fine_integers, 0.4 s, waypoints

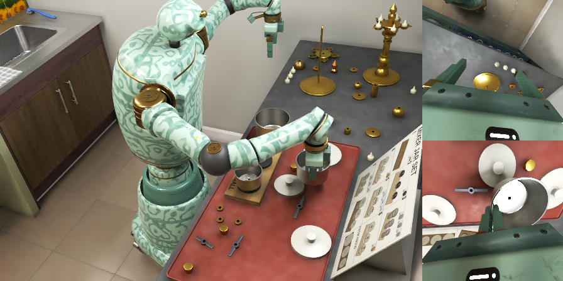R 605 -260 107, 0 8 -100, -6 100 8, 4. L 385 384 187, 0 0 -100, 0 100 0, 110. Base. Camera 627 -1250 1061, -25 73 -63, 96 25 -9
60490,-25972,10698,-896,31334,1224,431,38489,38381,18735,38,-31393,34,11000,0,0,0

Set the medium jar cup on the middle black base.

48297,-19990,13657,-2071,31416,1280,35,38500,38394,18733,38,-31397,32,11000,-10,-9,-1
